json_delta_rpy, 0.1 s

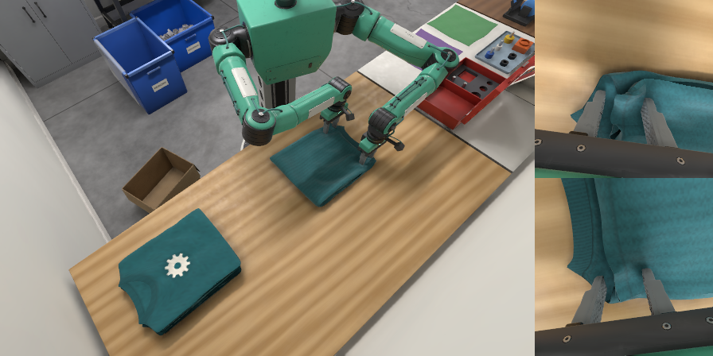R 353 90 838, 3 -7 -100, 38 -92 7, 44. L 545 163 838, 3 -8 -100, 37 -93 8, 44. Base. Camera 1127 -356 1900, -51 10 -86, 30 95 -7

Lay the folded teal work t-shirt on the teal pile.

{"right": {"position": {"x": -0.3, "y": -0.9, "z": 1.0}, "rotation": {"roll": -0.6, "pitch": -0.4, "yaw": 0.0}}, "left": {"position": {"x": -0.1, "y": 0.1, "z": 0.0}, "rotation": {"roll": -0.6, "pitch": -0.4, "yaw": 0.0}}}
